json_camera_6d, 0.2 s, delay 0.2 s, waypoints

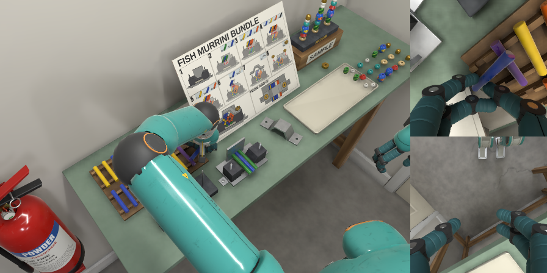R 472 67 886, 0 57 82, -99 9 -6, 50, tips 0 -34 146, 12 33 147, -12 33 147. L -13 29 1071, -5 33 94, -100 -8 -2, 0, tips 0 14 144, 12 -7 146, -12 14 123. Base. Camera 933, 0 -57 -82
{"right": {"position": [0.472, 0.067, 0.886], "rotation": [0.109, 0.818, -0.565, -0.994, 0.091, -0.061], "gripper": 0.050, "thumb": [0.000, -0.034, 0.146], "index": [0.012, 0.033, 0.147], "middle": [-0.012, 0.033, 0.147]}, "left": {"position": [-0.013, 0.029, 1.071], "rotation": [-0.066, 0.942, -0.330, -0.997, -0.078, -0.021], "gripper": 0.000, "thumb": [0.000, 0.014, 0.144], "index": [0.012, -0.007, 0.146], "middle": [-0.012, 0.014, 0.123]}, "base": [0.000, 0.000, 0.000]}

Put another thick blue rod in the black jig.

{"right": {"position": [0.472, 0.066, 0.886], "rotation": [0.109, 0.818, -0.565, -0.994, 0.090, -0.061], "gripper": 0.050, "thumb": [0.000, -0.034, 0.146], "index": [0.012, 0.033, 0.147], "middle": [-0.012, 0.033, 0.147]}, "left": {"position": [-0.014, 0.021, 1.049], "rotation": [-0.070, 0.941, -0.330, -0.997, -0.080, -0.016], "gripper": 0.000, "thumb": [0.000, 0.002, 0.141], "index": [0.012, -0.008, 0.147], "middle": [-0.012, 0.016, 0.123]}, "base": [0.000, 0.000, 0.000]}
